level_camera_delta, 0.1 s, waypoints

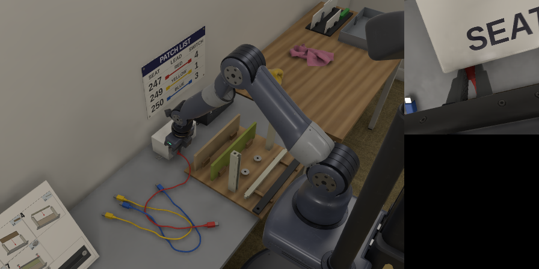R -98 1091 1023, -17 97 14, 61 -1 79, 14. Base. Camera 1135, 0 70 71, 100 0 0

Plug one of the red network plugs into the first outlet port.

R501497499500500500512 B500500500
